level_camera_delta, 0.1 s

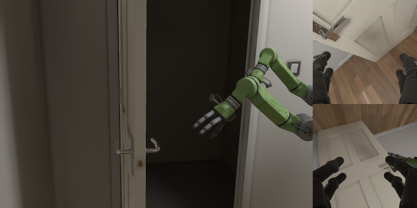R 432 419 1625, -55 73 -41, 15 -39 -91, 79, tips 18 -48 147, 18 47 146, -18 47 147, -18 -47 147. L 202 492 1321, -67 74 -6, 41 44 80, 126, tips 18 74 147, 18 -74 146, -18 -74 147, -18 74 147. Camera 1542, 0 27 96, 100 -1 0

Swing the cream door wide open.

done
